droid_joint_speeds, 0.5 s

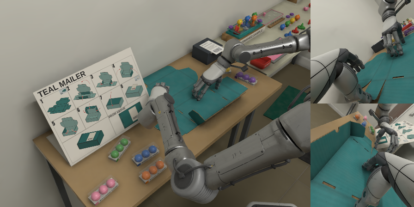R joints 43 36 -61 93 68 -46 -31, 618 -58 14, 13 2 -99, 13 99 3, 104, tips 8 -13 132, 23 111 135, 5 111 134, -11 113 131. L joints 25 37 -32 88 93 -28 -53, 688 155 49, 36 -46 -81, -49 65 -58, 68, tips 11 -5 134, 25 -89 136, 6 -90 135, -11 -91 131. Torso joints 805. Base. Camera -4 819 916, 55 -49 -68, -66 -75 0

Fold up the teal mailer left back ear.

[0.00, 0.00, 0.00, 0.00, 0.00, 0.00, 0.00, 0.00, 0.000, 0.000, 0.000, 0.000, 0.000, 0.000, 0.000, 0.000, 0.000, 0.000, 0.000, 0.000, 0.05, 0.06, -0.11, 0.15, -0.24, 0.09, 0.35, 0.48, 0.003, -0.015, -0.001, 0.000, 0.000, 0.000, 0.000, 0.000, 0.000, 0.000, 0.000, 0.000, -0.001, 0.000, 0.000, 0.000]
